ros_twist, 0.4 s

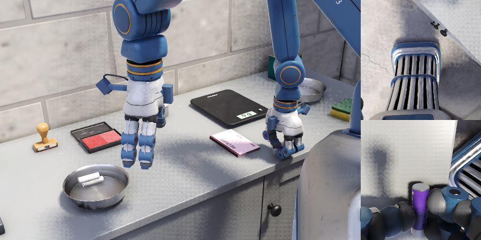R 207 -435 23, 1 -1 -100, -70 71 -2, 7, tips 0 -16 106, 15 14 109, -15 14 109. L 443 -63 236, 0 0 -100, 0 -100 0, 115, tips 0 72 116, 15 -71 117, -15 -71 117. Camera 223 616 625, 21 -87 -45, -98 -22 -2

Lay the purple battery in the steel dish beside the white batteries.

right_twist: {linear: {x: 0.081, y: 0.054, z: 0.146}, angular: {x: 0.00, y: 0.00, z: -0.20}}
right_gripper: {position: 0.000}
right_thumb: {thumb_x: 0.000, thumb_y: 0.000, thumb_z: 0.000}
right_index: {index_x: 0.000, index_y: 0.000, index_z: 0.000}
right_middle: {middle_x: 0.000, middle_y: 0.000, middle_z: 0.000}
left_twist: {linear: {x: 0.000, y: 0.000, z: 0.000}, angular: {x: 0.00, y: 0.00, z: 0.00}}
left_gripper: {position: 0.115}
left_thumb: {thumb_x: 0.000, thumb_y: 0.000, thumb_z: 0.000}
left_index: {index_x: 0.000, index_y: 0.000, index_z: 0.000}
left_middle: {middle_x: 0.000, middle_y: 0.000, middle_z: 0.000}
